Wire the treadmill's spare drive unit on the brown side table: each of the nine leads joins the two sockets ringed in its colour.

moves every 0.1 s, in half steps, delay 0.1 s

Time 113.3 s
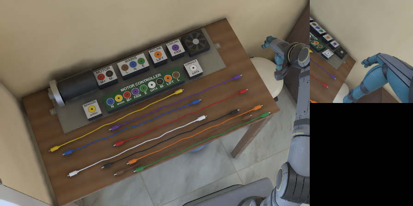C570 R584772384500600500465500594081t513490603i518589604m503590605e581739285

hold
B499503501
B497512502
B494525504
B491538506
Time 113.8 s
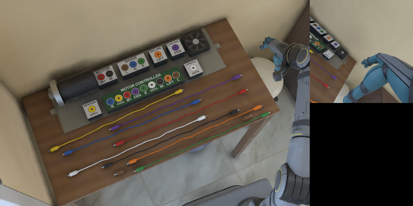C570 R580772382500600500465500594081t513490603i518589604m503590605e577739283

R493498497 B489548508
B487556509
B486562510
B485565510
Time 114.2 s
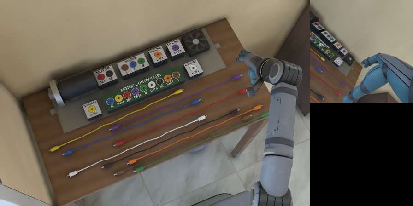C570 R558772369500600500463500593081t513490603i518589604m503590605e557739270

B484566510
B485563510
B486558510
B488551508
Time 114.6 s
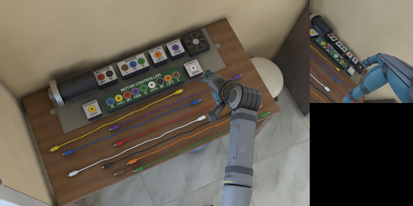C570 R529772351500600500460500591081t513490603i518589604m503590605e535739254

B490541507
B493530505
B497517503
hold
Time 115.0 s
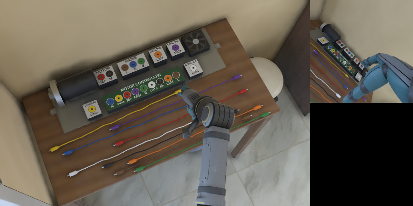C570 R519772344500600500459500591081t513490603i518589604m503590605e523739246

hold
hold
hold
hold
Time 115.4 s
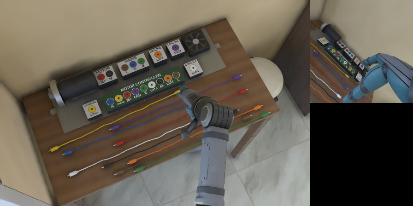C570 R519772345500600500459500591081t513490603i518589604m503590605e523739246

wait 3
Ri498500500m500490501
Ri497500500m500463490
Ri496500500m501451469
Ri497500500m502462462
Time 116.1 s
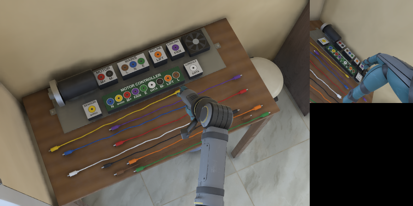C570 R519772345500600500459500591074t513490603i516589604m503564602e523739246

Rm501483470
Ri499500500
Rm500498494
Rm500499496
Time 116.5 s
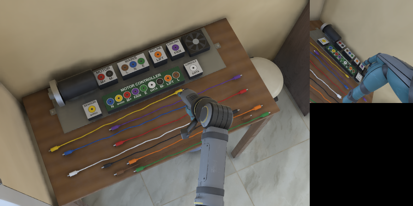C570 R519772345500600500459500591061t513489603i513589604m505537565e523739246

R496506499t500505501i500496501
R485520492499500504500t500509500i500491499
R469540482495500509500t500511496i500489496
R454558474494500513500t500513489i500488488
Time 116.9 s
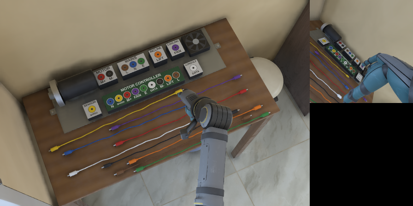C570 R517775343498600499459500591047t513498603i513579603m505536562e523738244

R443572468492500517500t500512487i500489488
R432584463493500519500t500511490i500490491
R427592458491500520500t501511495i501490497
R425596456491500520500t501510498i501490499
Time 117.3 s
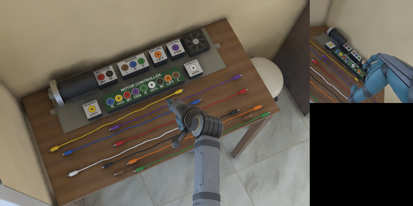C570 R506788337488599495459499591025t513513591i513565591m505536562e523738239

R423598456491500520500t501508500i501494500
R425598456491502520500t500506499i501495498m500500499
R425598456491502520500t499496500i500499500m501500500
R425598456491502520500t500499500i500497501
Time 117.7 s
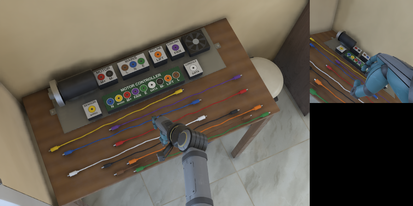C570 R495802331478597491459500591014t514521590i515558591m505536562e523738237

R427600458491500520500t501501500i500498501
R430604460491500520500t501503500
R436608463491500520500t500504500i500499500
R443612466493502519500t501512496i502488495m500500498
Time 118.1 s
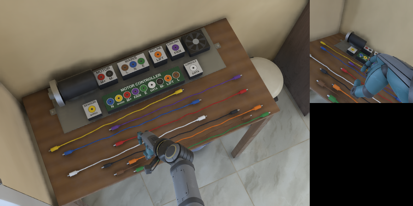C570 R482819323468594486459500591013t514521591i514556592m506536562e521738241

R449612471492502517500t500501500i500499500m499500500
R458608476492502517500t500499501i500502501
R465596481492500517500i499506502
R471582484
